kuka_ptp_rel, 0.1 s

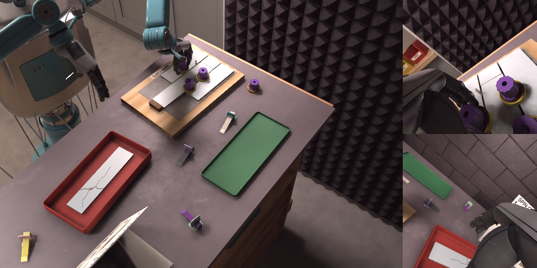R joints 129 18 -80 96 -99 98 -103, 509 -27 250, 0 0 -100, 100 0 0, 96, tips 15 -12 123, 21 106 124, 4 106 125. L joints 141 31 -139 99 108 -99 158, 487 318 75, -1 2 -100, 34 -94 -2, 39, tips 15 -14 124, 24 -67 125, 6 -68 125. Torso joints 225. Base. Camera 1367 -391 1130, -46 41 -79, 69 72 -3

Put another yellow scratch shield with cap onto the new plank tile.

L: PTP_REL {A1 -0.23, A2 0.03, A3 -0.07, A4 0.06, A5 -0.16, A6 0.21, A7 0.13}
L: GRIP(24.2)
